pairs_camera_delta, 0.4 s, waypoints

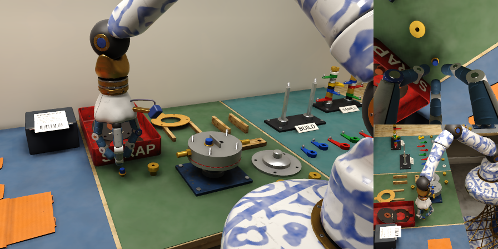R -151 67 738, -2 91 41, -72 27 -63, 23, tips 0 -20 146, 17 10 146, -16 9 146. Base. Camera 429, 3 -91 -42

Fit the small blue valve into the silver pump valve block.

position x=-1 y=+29 z=+15 rotation rx=+0.2 ry=-0.2 rz=+0.3 grip=+1 thumb thumb_x=+0 thumb_y=+0 thumb_z=+0 index index_x=+0 index_y=+0 index_z=+0 middle middle_x=+0 middle_y=+0 middle_z=+0 | base forward=+0 left=+0 turn_left=+0.0
